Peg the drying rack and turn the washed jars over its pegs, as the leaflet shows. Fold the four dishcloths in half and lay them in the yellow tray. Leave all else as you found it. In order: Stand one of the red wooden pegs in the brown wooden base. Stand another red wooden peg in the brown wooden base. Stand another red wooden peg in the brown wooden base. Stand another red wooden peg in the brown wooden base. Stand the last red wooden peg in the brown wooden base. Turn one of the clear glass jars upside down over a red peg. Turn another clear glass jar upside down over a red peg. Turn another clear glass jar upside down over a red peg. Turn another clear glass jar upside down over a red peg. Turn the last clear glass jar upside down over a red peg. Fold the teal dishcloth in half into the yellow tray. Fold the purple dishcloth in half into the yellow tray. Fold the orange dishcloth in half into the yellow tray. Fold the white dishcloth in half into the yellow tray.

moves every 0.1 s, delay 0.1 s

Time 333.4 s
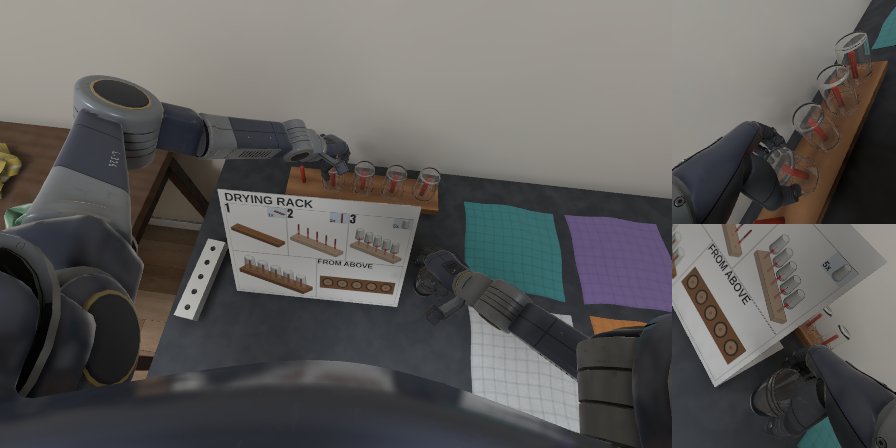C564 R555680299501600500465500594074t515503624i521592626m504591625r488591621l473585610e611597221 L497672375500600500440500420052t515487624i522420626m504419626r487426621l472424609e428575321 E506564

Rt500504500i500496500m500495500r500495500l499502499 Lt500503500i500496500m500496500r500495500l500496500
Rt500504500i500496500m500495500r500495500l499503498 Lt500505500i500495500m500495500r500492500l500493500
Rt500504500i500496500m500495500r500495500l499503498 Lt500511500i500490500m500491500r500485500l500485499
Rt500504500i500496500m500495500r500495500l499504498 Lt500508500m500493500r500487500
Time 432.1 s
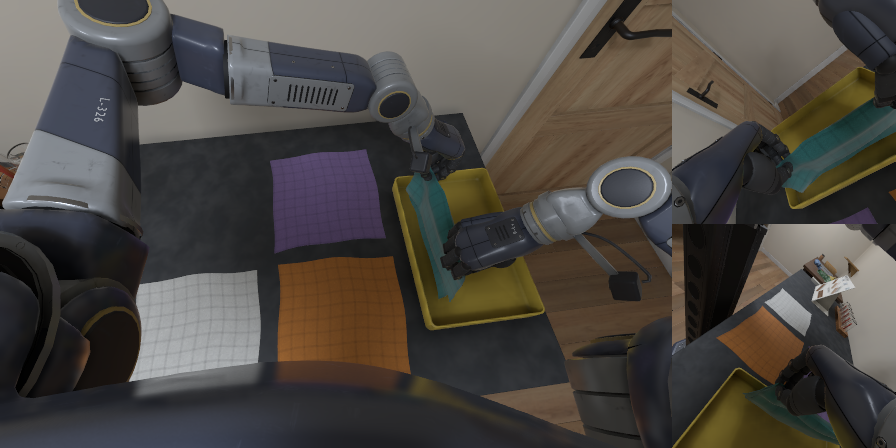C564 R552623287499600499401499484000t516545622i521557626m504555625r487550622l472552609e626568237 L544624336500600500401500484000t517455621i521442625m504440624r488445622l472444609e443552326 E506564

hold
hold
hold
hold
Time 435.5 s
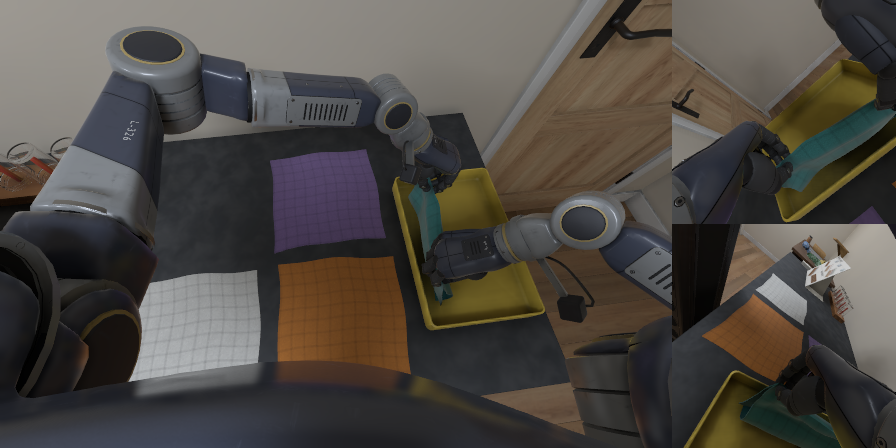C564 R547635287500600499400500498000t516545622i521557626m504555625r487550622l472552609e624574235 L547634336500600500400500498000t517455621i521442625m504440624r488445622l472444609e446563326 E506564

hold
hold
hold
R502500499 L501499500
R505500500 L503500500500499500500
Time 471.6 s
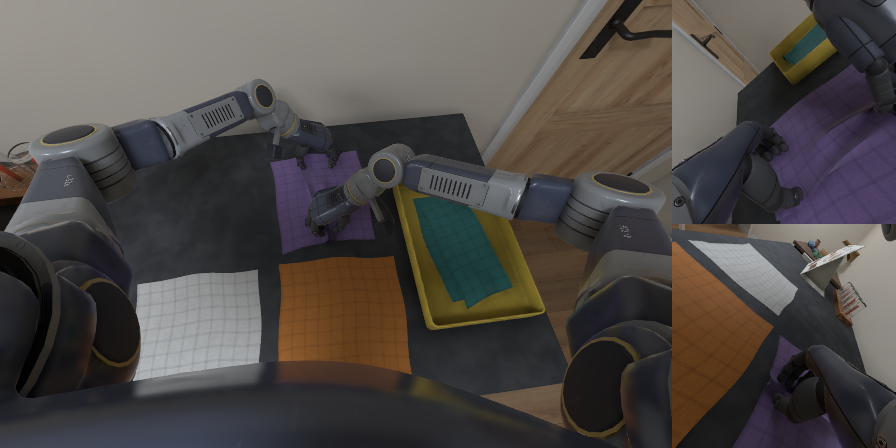C564 R495659322498600500401498486017t515534623i521566625m504566625r487561622l473563610e589590297 L487659370501600500401501486055t516490624i521422625m504419625r487422621l472420610e415584312 E506564

Lt500481498i500508499m500505499
Lt501476497i500510499m500506499r500503500l500503500
Lt501477497i500508499m500505500r500503500l500503500
Lt499502501i500494501m500500501r500498500l500498500
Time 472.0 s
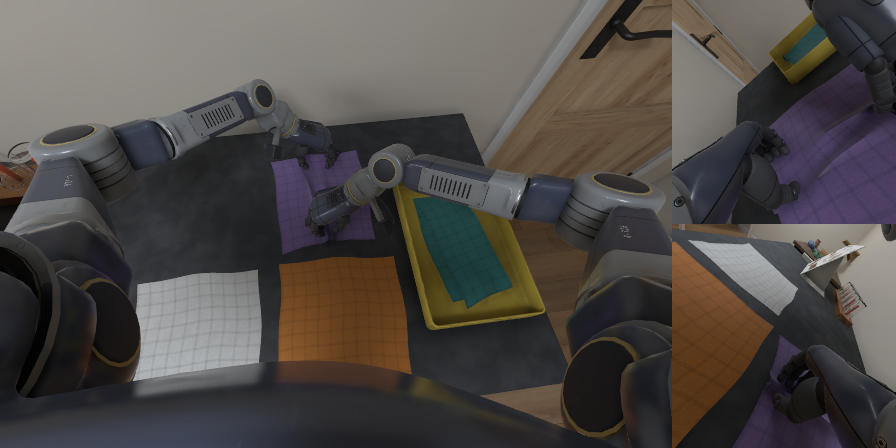C564 R495659322498600500401498486017t515534623i521565625m504566625r487561622l473563610e589590297 L487659370501600500401501486038t516481624i521430625m504424624r487426622l472424609e415584312 E506564

Lt499511502i500491501
Lm500499501r500499500l500498500
Lt499512502i500494501
Lt499509502i500498501m500501501l500501500
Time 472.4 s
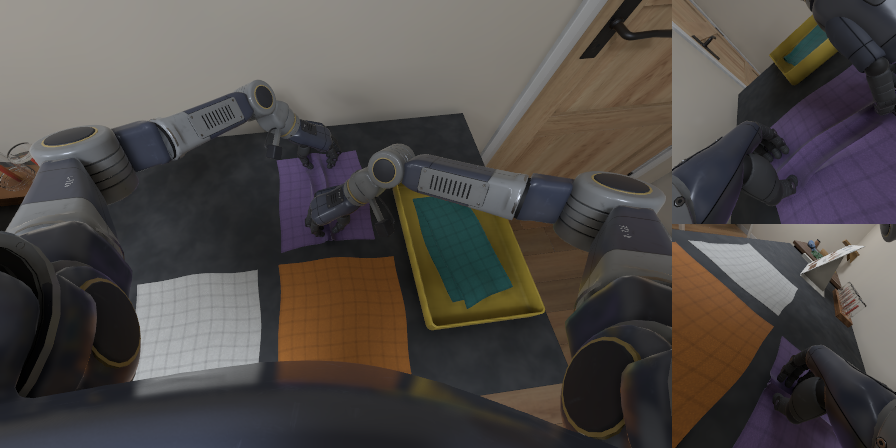C564 R495659322498600500401498486017t515534623i521566625m504566625r487561622l473563610e588590297 L487659369502600500401502486035t515475623i521425625m504425625r487424622l472423609e414585312 E506564

Lt500501501i500501500r500505500l500505500
L497503499500500500500t500494499i500506499m500502499r500505500l500506500
Lt501487497i500509498m500504498r500505500l500505500
Lt501486496i500509498m500506498
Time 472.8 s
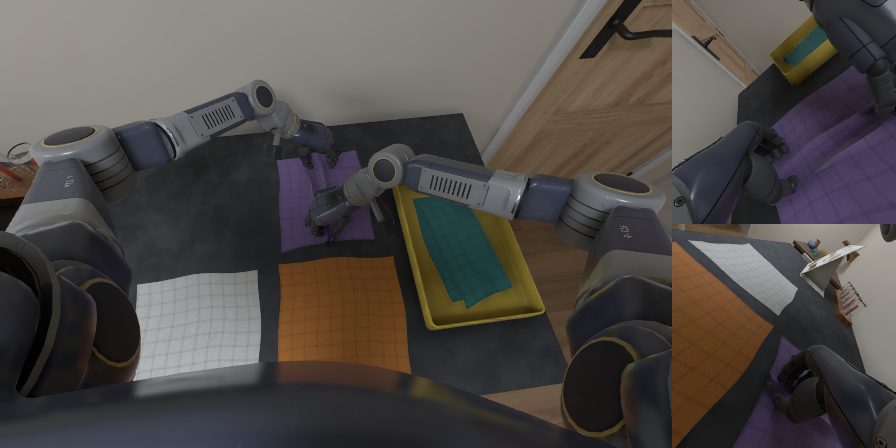C564 R495659322498600500401498486017t515534623i521566625m504566625r487561622l473563610e588590297 L487659369502600501401502486033t515474624i521426625m504426626r488429622l472427609e414585312 E506564

Lt501485496i500508499m500505499r500502500l500502500
Lt501488497i500506499m500504500r500502500l500502500
Li500505499m500503500r500503500l500503500
L499501498500500500500t498517505i500497502m500499502r500499500l500499500
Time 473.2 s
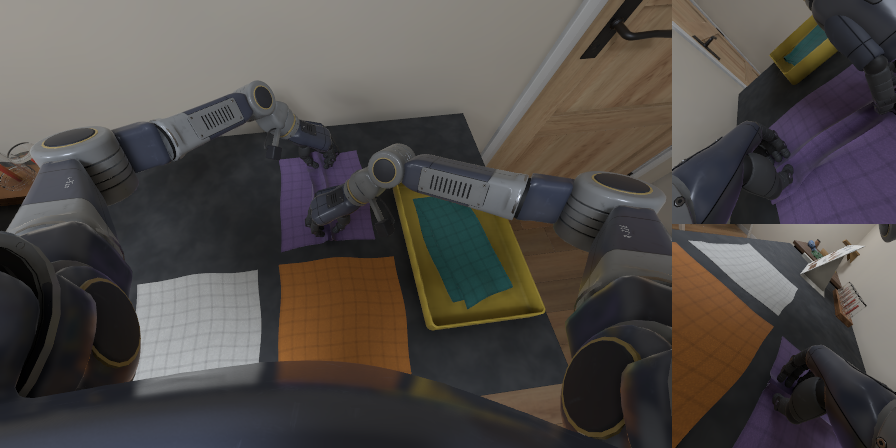C564 R495659322498600500401498486017t515534623i521566625m504566625r487561622l473563610e589590297 L487660369502600500401502486012t516460620i521434624m504432624r488432622l472430609e414585311 E506564

Li500495503
Li501494502
Lt500509501i501494501
Lt500509501
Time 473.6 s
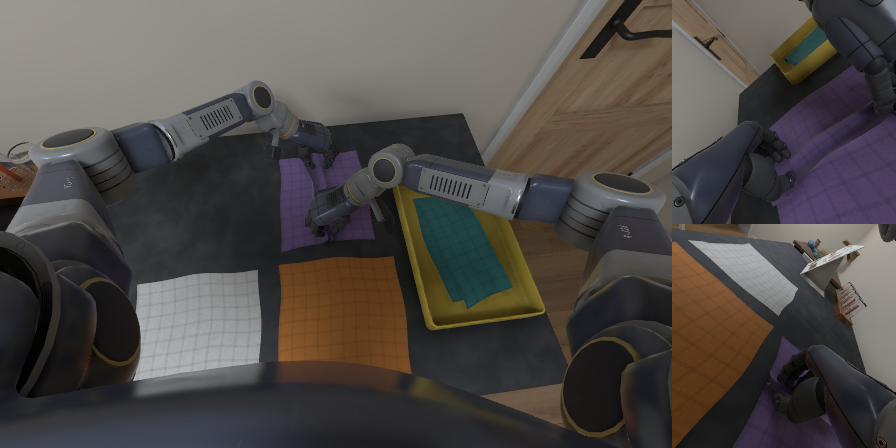C564 R495659322498600500401498486017t515534623i521566625m504566625r487561622l473563610e589590297 L487659369503600501401503485021t515469624i521434625m504432625r488431622l472430609e414585311 E506564

Lt500510501
R500500499500500500500 L500500499500500500500i500496501
Lt500509502
L500500499t500507501
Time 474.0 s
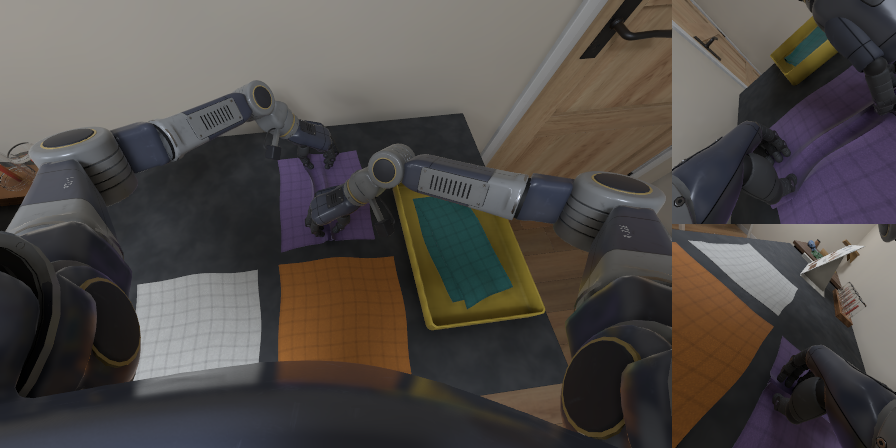C564 R495659322498600500401498486018t515533623i521566625m504566625r487561622l473563610e588590297 L487659369503600501401503485028t515474624i521431626m504432625r488431622l472429609e414585311 E506564

R501500499
Li500502499
Li500503499
Lt500504501
L499500499
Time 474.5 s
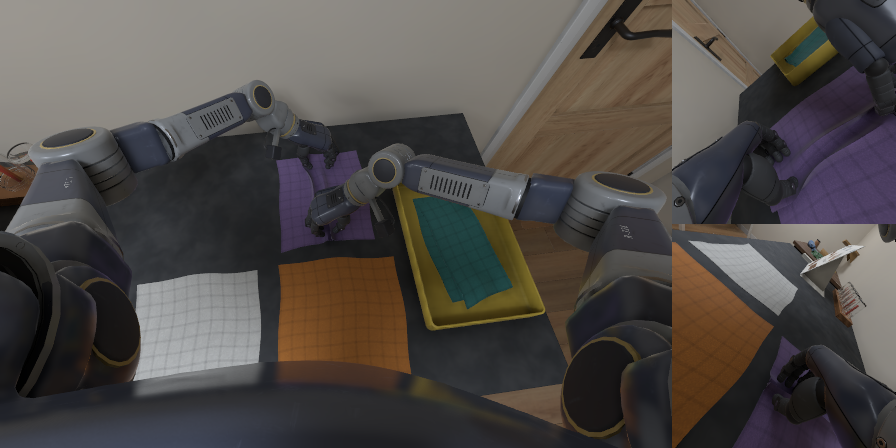C564 R495659322498600500401498486018t515533624i521565625m504566625r487561622l473563610e588590297 L487659369503600500401503485030t515476624i521431625m504431626r488431622l472429609e414585311 E506564

L499498499t500503501
L499495499t500506501i500497500m500497500r500497500l500497500
L498491499t500505500
L498489499t500501499i500496500m500497499r500496500l500496500
L496489498500499502500t500503499i500494500m500493500r500493500l500493500
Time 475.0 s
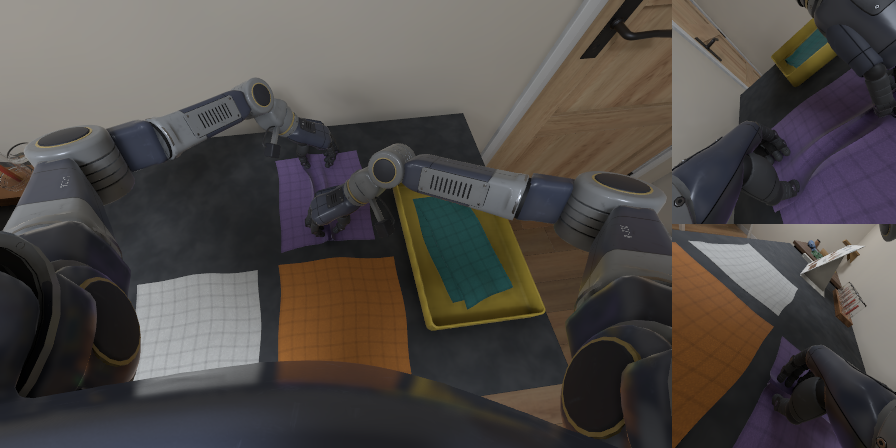C564 R495659322498600500401498486018t516533624i521565625m504566625r487561622l473563610e589590297 L487657369503600501401503486037t515481625i521429625m504429626r487429622l472427609e413584311 E506564

L493491498500499503500t500500499i500497500m500496500r500496500l501496500
L492494498t500507500i500491500m500491500r500491500l501491500
L494497498l500494500
L497498498r500495500l500495500
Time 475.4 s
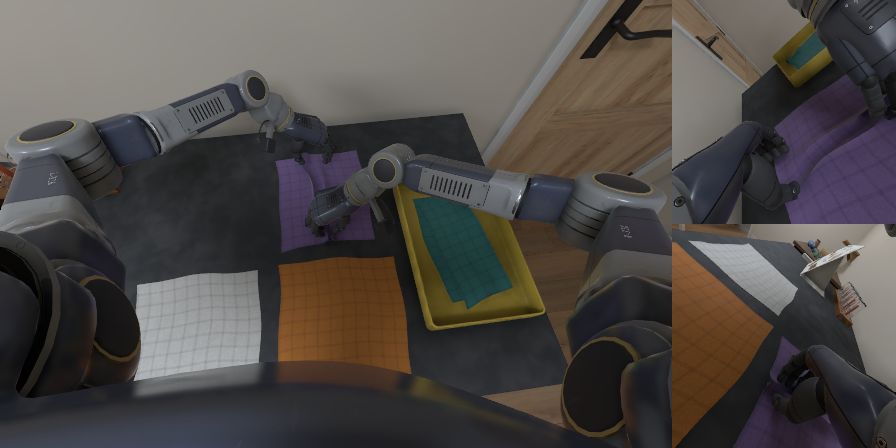C564 R495659322498600500401498486018t516533624i521565625m504566625r487561622l473563610e589590297 L484654369500600500401500485046t515484624i521423626m504423625r487422622l473420610e410581310 E506564

hold
Ri500501500
hold
L500500499
L501504500
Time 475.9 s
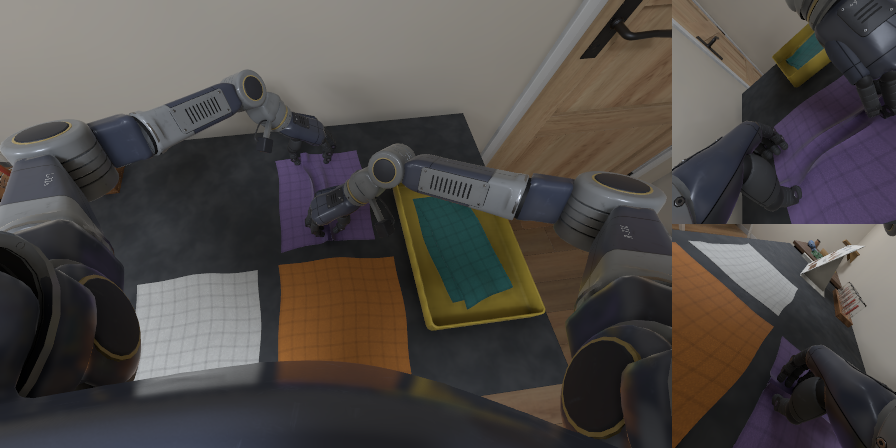C564 R495659322498600500401498486018t516533624i521566625m504566625r487561622l473563610e589590297 L483653368500600500401500485056t515488625i521418625m504418625r487417622l472415610e410581310 E506564

L501508501
L501509500
L501509499e506503503
L501507499
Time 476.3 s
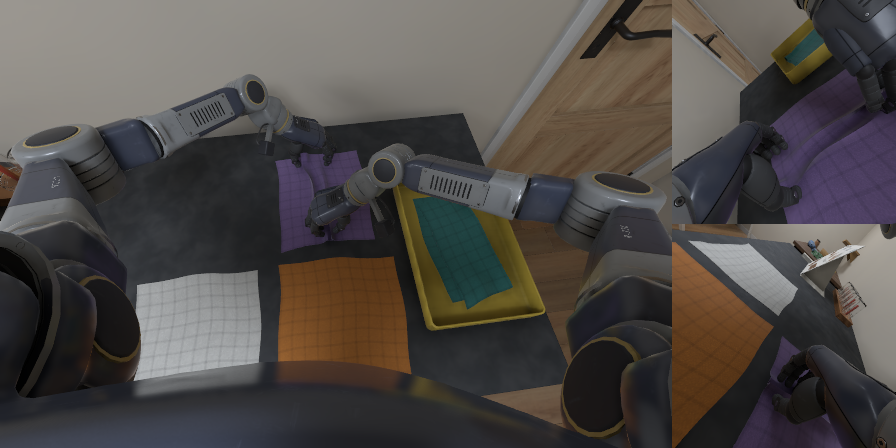C564 R495659322498600500401498486018t516533624i521566625m504566625r487561622l473563610e589590297 L483657369500600500401500485056t515489625i521418625m504418625r487417622l472415610e411583310 E506564

L500505499
L500504499
L500503499
L501502499
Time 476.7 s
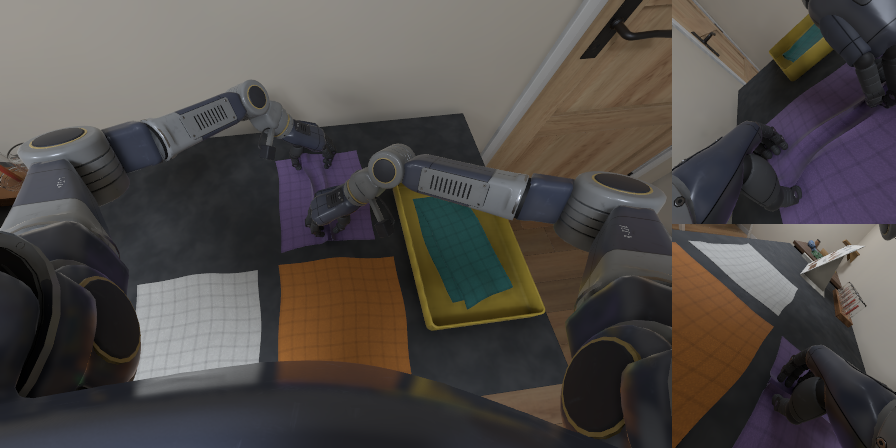C564 R495659322498600500401498486019t515533624i521566625m504566625r487561622l473563610e589590297 L483659369500600500401500485056t515489625i521418625m504418625r487417622l472415610e412584310 E506564

hold
Li499500500
hold
L500502499
Li499499500
Li499500500r500503500l500503500
Lt501492500i500504500m500502500r500506500l500507500
Lt501484498i500508499m500504499r500506500
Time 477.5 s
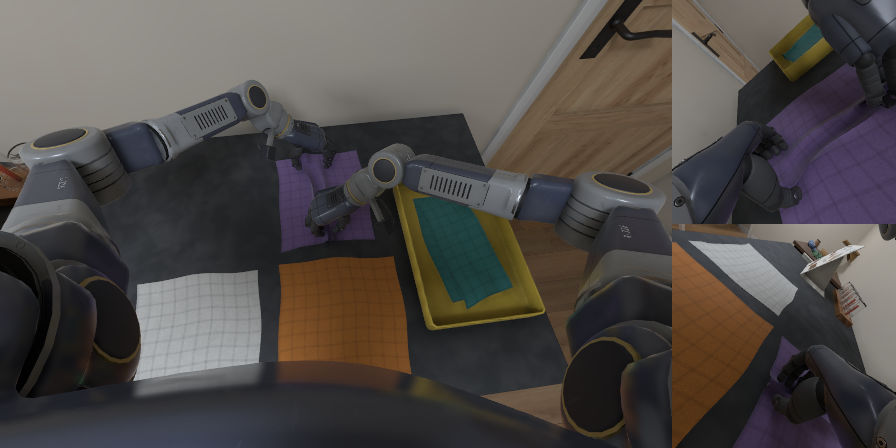C564 R495659322498600500401498486019t515533624i521566625m504566625r487561622l473563610e589590297 L483659369500600500401501485056t515489624i521418625m504419625r487419622l473417610e412584310 E506564

Lt502478497i500511499m500505499
L501502499t501479497i500511499m500506500r500504500l500503500
Lt501490498i500509499m500506500r500506500l500505500
Lt500499500m500505500r500507500l500507500
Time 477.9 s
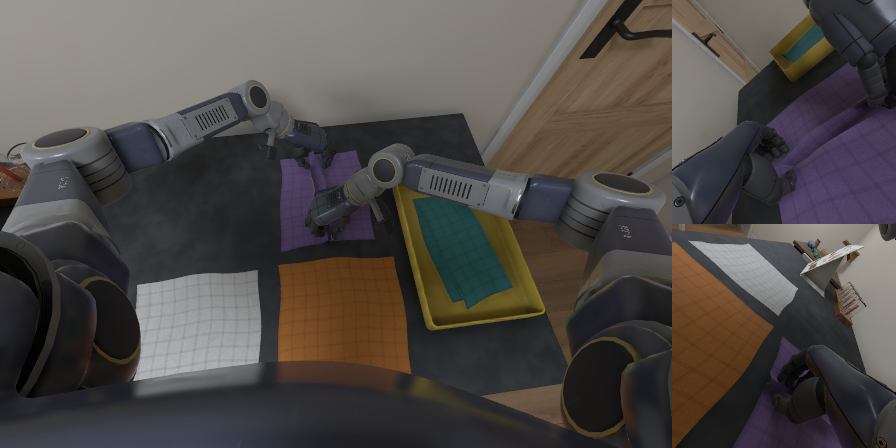C564 R495659322498600500401498486018t515533624i521566625m504566625r487561622l473563610e588590297 L484659369501600501401501485028t516468622i521426625m504424624r487425622l472423610e412584310 E506564

Lt499503501i500505500m500504500r500506500l500506500
Lt499506501i500501500m500502500r500501500l500501500
Lt499510502i500497501m500499501r500495500l500495500
Lt499512502i500494501m500496501r500492500l500492500
